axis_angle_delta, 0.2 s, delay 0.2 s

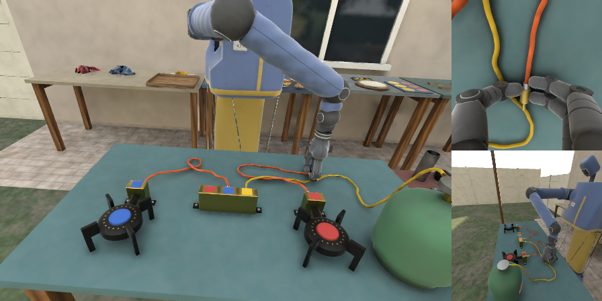R 572 241 4, -1 -1 -100, -98 19 0, 10, tips 0 -19 158, 15 13 160, -15 15 159. Base. Camera 1338 -171 575, -86 6 -51, 4 100 4

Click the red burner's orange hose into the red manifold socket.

position: 0.3 -1.0 4.6; rotation: 0.66 -0.41 -0.63 4.0; gripper: 0.0; thumb: 0.0 2.2 -1.4; index: 0.0 -1.8 -1.1; middle: 0.0 -1.9 -1.0
